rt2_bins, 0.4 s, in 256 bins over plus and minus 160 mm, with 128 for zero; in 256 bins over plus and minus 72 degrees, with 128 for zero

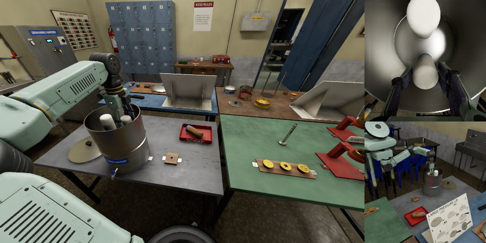R 694 252 267, 0 0 -100, 98 -21 0, 59. Base. Camera 243 -1 608, 79 -1 -61, -2 -100 0

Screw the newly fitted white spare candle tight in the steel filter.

0 128 128 129 128 127 194 172 128 128 128
